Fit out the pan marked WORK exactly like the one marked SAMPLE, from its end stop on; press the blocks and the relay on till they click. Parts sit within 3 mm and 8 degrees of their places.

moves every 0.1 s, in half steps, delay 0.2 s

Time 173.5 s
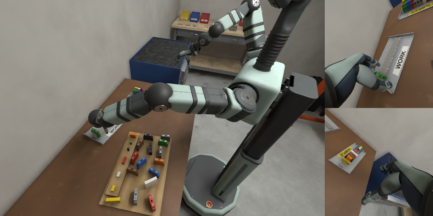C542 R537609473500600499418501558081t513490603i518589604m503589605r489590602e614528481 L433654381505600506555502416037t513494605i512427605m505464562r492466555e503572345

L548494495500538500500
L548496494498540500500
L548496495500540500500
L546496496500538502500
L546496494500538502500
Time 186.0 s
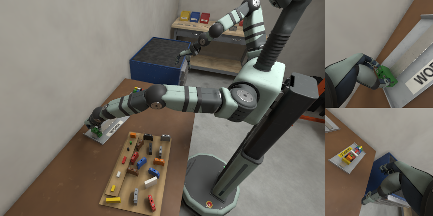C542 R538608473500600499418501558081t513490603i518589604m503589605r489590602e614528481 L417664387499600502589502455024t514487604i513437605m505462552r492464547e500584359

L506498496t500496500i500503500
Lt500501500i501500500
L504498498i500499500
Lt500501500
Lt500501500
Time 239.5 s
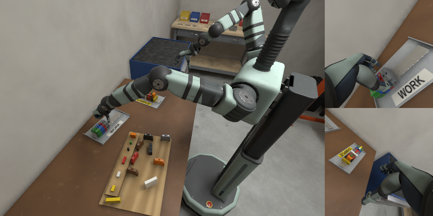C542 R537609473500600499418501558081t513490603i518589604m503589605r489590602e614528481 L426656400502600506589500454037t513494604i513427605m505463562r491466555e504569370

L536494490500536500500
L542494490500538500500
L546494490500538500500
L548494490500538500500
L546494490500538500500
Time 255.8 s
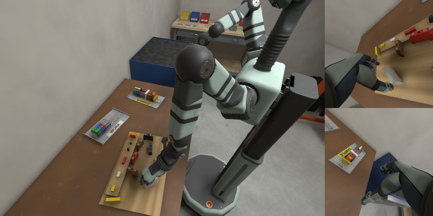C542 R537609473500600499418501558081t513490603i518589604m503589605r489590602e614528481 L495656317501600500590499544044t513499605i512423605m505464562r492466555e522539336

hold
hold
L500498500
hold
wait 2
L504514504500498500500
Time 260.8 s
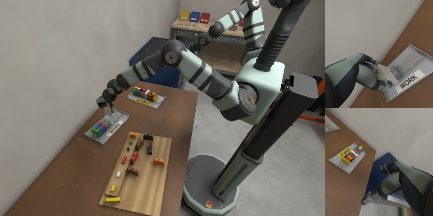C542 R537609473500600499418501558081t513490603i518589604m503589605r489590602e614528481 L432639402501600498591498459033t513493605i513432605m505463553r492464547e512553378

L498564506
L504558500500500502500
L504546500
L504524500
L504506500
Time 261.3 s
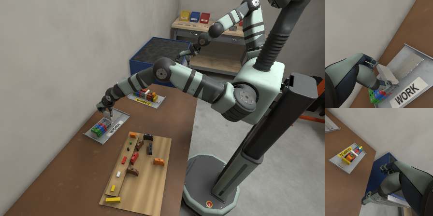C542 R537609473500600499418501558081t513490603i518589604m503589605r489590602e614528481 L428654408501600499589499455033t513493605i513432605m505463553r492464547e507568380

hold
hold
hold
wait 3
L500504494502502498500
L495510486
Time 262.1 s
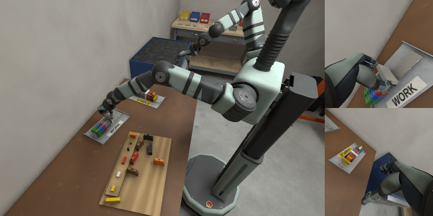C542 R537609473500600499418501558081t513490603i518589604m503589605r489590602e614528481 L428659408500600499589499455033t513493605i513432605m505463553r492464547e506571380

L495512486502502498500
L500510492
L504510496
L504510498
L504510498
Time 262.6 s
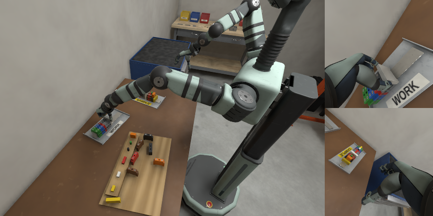C542 R537609473500600499418501558081t513490603i518589604m503589605r489590602e614528481 L426662406502600500589498454033t513493605i513432605m505463553r492464547e504574377

L504510498
hold
hold
L504502498t500486499i502514498
L504498498t500495500i501505500
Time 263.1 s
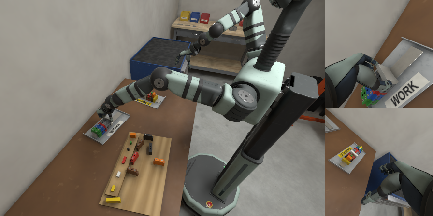C542 R538608473500600499418501558081t513490603i518589604m503589605r489590602e614528481 L427663406501600501589499454033t513493605i512433605m505463553r492464547e504576377

L504498498t500501500i500499500
hold
Lt500501500i500499500
hold
Lt500503500i500498500
Lt500506500i500492500m500501503r500501502
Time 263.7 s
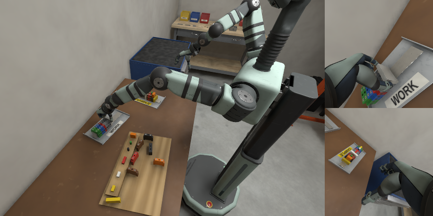C542 R537609473500600499418501558081t513490603i518589604m503589605r489590602e614528481 L427663406502600500589498454037t513495605i513430605m505463553r492464547e504575377

Lt500504500i500491500m500500505r500501504
L502496500i500495500m500500505r500501504
L502492500t500499500m500500505r500501505
L504478500t499499500m500500505r500501504
L506458496r500501504
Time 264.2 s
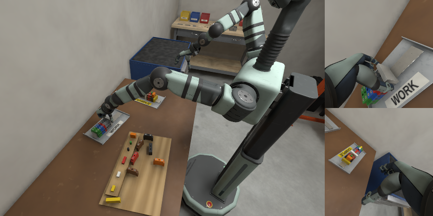C542 R537609473500600499418501558081t513490603i518589604m503589605r489590602e614528481 L426663406502600500589498454045t513500605i513422605m505463558r492465551e504575377

L517442479498498502500r500500502
L532438458496496502500
L545456438494496502500
L554478421494496502500
L556492415494494502500
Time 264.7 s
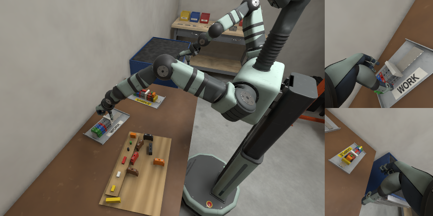C542 R537609473500600499418501558081t513490603i518589604m503589605r489590602e614527481 L429652401501600499589499455044t512499605i513422605m505463562r492466555e507563376

L556494413494492502500
L558496415492494502500
L558498415492494502500
L558500415492494504500
L558504415494494502500
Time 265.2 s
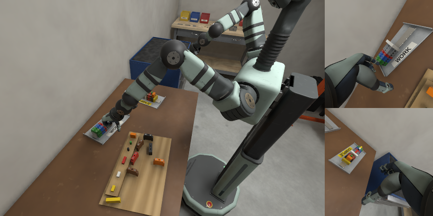C542 R537609473500600499418501558081t513490603i518589604m503589605r489590602e614528481 L445650376498600492592499461044t512499605i513422605m505463562r492466555e513548370

L558508415494494502500
L556512415492494502500
L556514417492494502500
L556516417494494502500
L556516417494494502500
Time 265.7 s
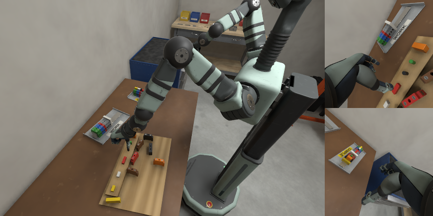C542 R537609473500600499418501558081t513490603i518589604m503589605r489590602e614528481 L460652353496599486594499466044t512499605i513422605m505463562r492466555e515543361

L554516423492494502500
L543512438494494502500
L530508456
L517504479498498500500
L508500494
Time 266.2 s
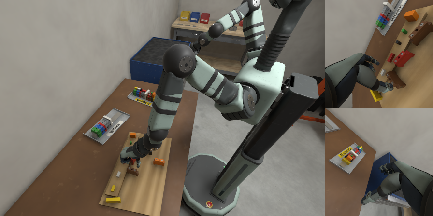C542 R537608473500600499418501558081t513490603i518589604m503589605r489590602e614528481 L473656333494598481596500471044t512499605i513422605m505463562r492466555e515544349

hold
hold
L502512500t500499500i500502500
L504528498t500496500i500505500
L504532498
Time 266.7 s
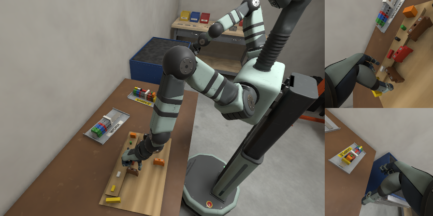C542 R537609473500600499418501558081t513490603i518589604m503589605r489590602e614528481 L474657331495598480596499472044t512499605i513422605m505463562r492466555e515545347

L502528498t500496500i500505500
L502516500t500496500i500504500
hold
Lt500501500
Lt500496500i500506500m500500499r500500499
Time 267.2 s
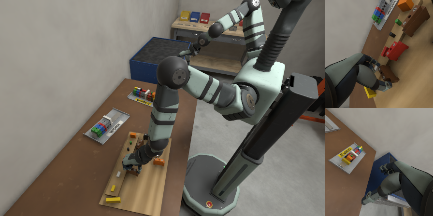C542 R537609473500600499418501558081t513490603i518589604m503589605r489590602e614528481 L474664331495598480596499472035t512494605i513429605m505463562r492466555e511551345

Lt501500500i500502500m500501500r500500501
Lt501496500i500504500
Lt500496500i500505500m500500501r500500501
hold
Lt500496500i500505500
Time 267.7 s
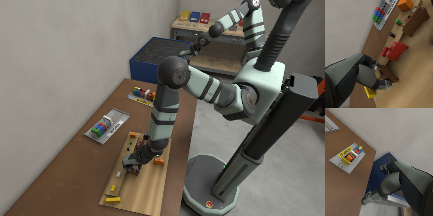C542 R537609473500600499418501558081t513490603i518589604m503589605r489590602e614528481 L474664331495598480596499472030t513491605i513434605m505464562r492466556e511551345

Lt500499500i500502500
Lt500493499i500506499m500500499r500500498
Lt501488499i501511498m500500497
L502494502t501487498i502513497r500500497
L502476502t501486498i502515497m500500497
L500454506m500500497r500500498
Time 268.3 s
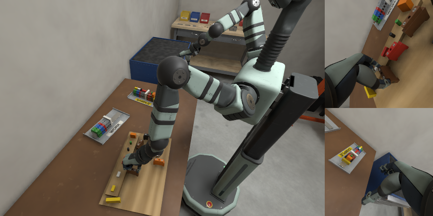C542 R537609473500600499418501558081t513490603i518589604m503589605r489590602e614528481 L474664331495598480596499472025t513488605i512437605m506463561r492466555e511551345

L489438527500502502500r500500498
L475432551500504502500m500500497r500500498
L462442574500504500500
L454456586500504500500m500500497r500500498
L453464591500506500500
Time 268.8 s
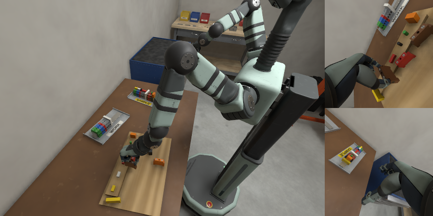C542 R537608473500600499418501558081t513490603i518589604m503589605r489590602e614528481 L471652336493598480595500470025t513487604i513437606m506463557r492466551e517541352

L453466591500506500500
L453468591500506500500m500499498r500499498
L453472593500506500500
L453478595500506500500
L451482595500506502500
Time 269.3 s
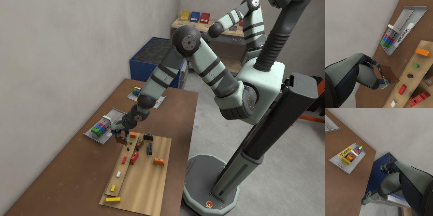C542 R537609473500600499418501558081t513490603i518589604m503589605r489590602e614528481 L457642360493598480594500466025t513487604i513437606m506463554r492466549e521537370

L451488595500506502500r500499499
L451494595500506502500
L451498595502506500500
L451502595502506500500
L451504593500506502500
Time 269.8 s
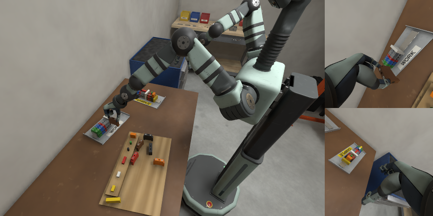C542 R537609473500600499418501558081t513490603i518589604m503589605r489590602e614528481 L443639386492598480592500461025t513487604i513437605m506462553r492464547e521543383

L453510591500506502500
L464530570500506502500
L478552545
L493564518
L502566498
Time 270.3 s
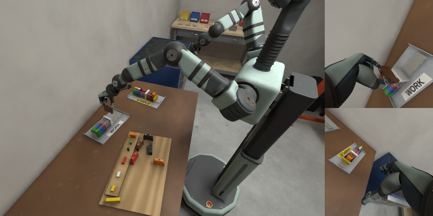C542 R537609473500600499418501558081t513490603i518589604m503589605r489590602e614528481 L430642410491598481590500456025t513487604i513438605m506462553r492464547e515558390

L505560490
L508548492
L506526496
hold
hold
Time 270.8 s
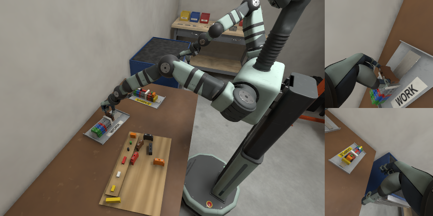C542 R537609473500600499418501558081t513490603i518589604m503589605r489590602e614527481 L429659411490598481590500455025t513487604i513438605m506462553r492464547e511570392

hold
L500504492504502500500
L497510486506502502500
L497512486
L498510492
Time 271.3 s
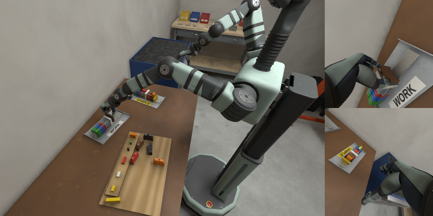C542 R537609473500600499418501558081t513490603i518589604m503589605r489590602e614528481 L429661410490598483589501455025t513487604i513438605m506462553r492464547e511571391

L502508496
L504508498
L504510498
L504510498
L504510498
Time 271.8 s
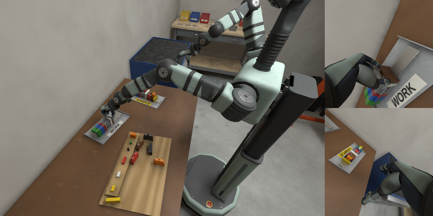C542 R537609473500600499418501558081t513490603i518589604m503589605r489590602e614528481 L428664409489598484589502455025t513487604i513438605m506462553r492464547e509573390

hold
hold
L504504498t501493499i501507499
L504498496t500499500i500499500
Lt500501500
L502498498i500499500
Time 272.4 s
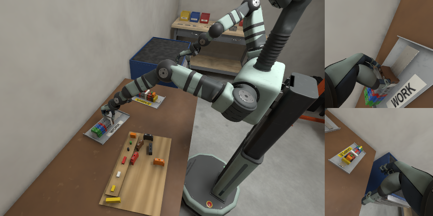C542 R537609473500600499418501558081t513490603i518589604m503589605r489590602e614528481 L428664409489598484589503455025t513488604i513438605m506462553r492464547e509574390

Lt500501500
L504496498t500501500i500499500
Lt500505500i500495500
Lt500508500i500490500m500501504r500501504
Lt500506500i500489500m500502506r500502505
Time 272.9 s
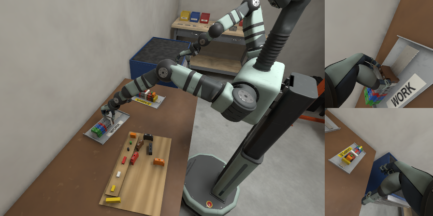C542 R537609473500600499418501558081t513490603i518589604m503589605r489590602e614528481 L429664409489598484589502455028t513490605i513435605m506462553r492464547e509573389

L502498500t500502500i500494500m500501507r500502506
L502494500t500499500i500500499m500500505r500501505
L504476500i500502500m500499504
L506456498
L513444487500506498500
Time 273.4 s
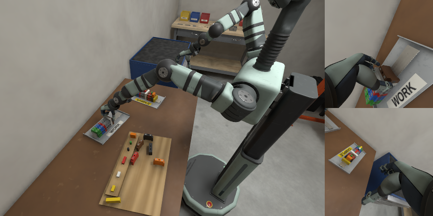C542 R537609473500600499418501558081t513490603i518589604m503589605r489590602e614528481 L428663409490598484589502455038t513495605i513426605m506464560r492467554e509573389

L523446473502514498500
L528462462502524498500
L534482456502532496500
L538492452504536494500
L539494448504538494500
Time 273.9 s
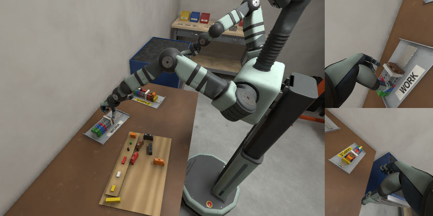C542 R538609473500600499418501558081t513490603i518589604m503589605r489590602e614527481 L433652403489598486582501443037t513495605i513427605m506463562r492466555e512561385

L541494448504538496500e492490460
L543492448504536496500e490494458
L543494448502536496500
L543496448502536496500
L543500448504536494500
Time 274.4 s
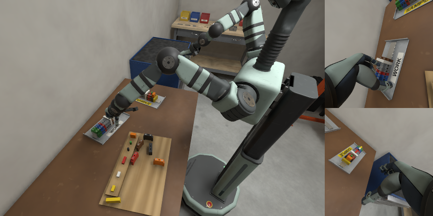C542 R537608473500600499418501558081t513490603i518589604m503589605r489590602e614527481 L444650389489599493558501419037t513495605i513427605m506463562r492466555e510555374

L541500448504536494500
L541502448502536496500
L541504448500536496500
L541506448500538494500
L543508450500538494500
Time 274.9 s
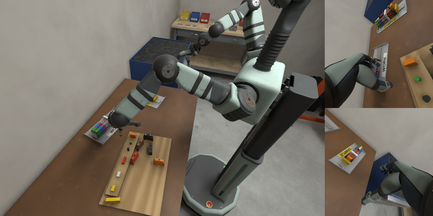C542 R537609473500600499418501558081t513490603i518589604m503589605r489590602e614527481 L455651375491600499528501404037t513495605i513427605m506463562r492466555e507556361

L543508450498536494500
L541510450498536494500e494522460
L541510450500536494500e498520454
L541510450500536494500e500518454
L541510450500536494500e502516454
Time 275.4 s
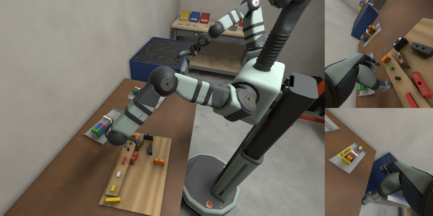C542 R537609473500600499418501558081t513490603i518589604m503589605r489590602e614528481 L465654361496600500493499400037t513495605i513427605m506463562r492466555e505561350

L540510452500534496500e504512458
L534508462500526496500e503510472
L525506475500520496500
L513502487
hold
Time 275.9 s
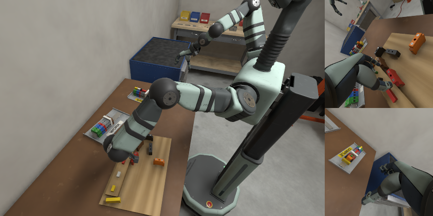C542 R537608473500600499418501558081t513490603i518589604m503589605r489590602e614528481 L475657349500600500464500407037t513495605i513427605m506463562r492466555e506564340

hold
hold
L500512498t500498500i500503500
L498526496i500502500
L498530496t500493500i500507500m500500499r500500499
L500526498500498502500t500499500i500501500m500501500r500500501
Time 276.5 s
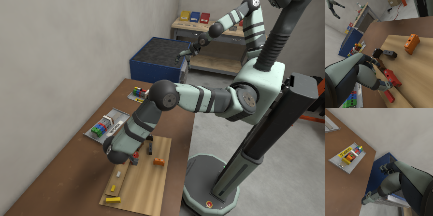C542 R537609473500600499418501558081t513490603i518589604m503589605r489590602e614528481 L475658348500600500462500408036t513494605i513428606m506463562r492466555e505567338

L502514500t500497500i500503500r500500501
Lt500501500i500498500m500500501
L504498502
hold
hold
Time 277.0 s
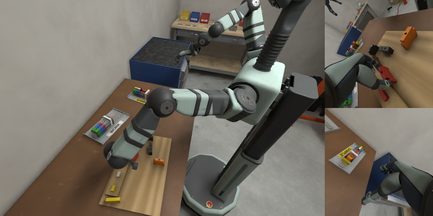C542 R537609473500600499418501558081t513490603i518589604m503589605r489590602e614528481 L475664347500600500462500407030t513490605i513432606m506464562r492466556e504571338

hold
Lt500497500i500503500
Lt500495500i500504500
Li500504500
Lt500496500i500505500
Lt500496500i500505500
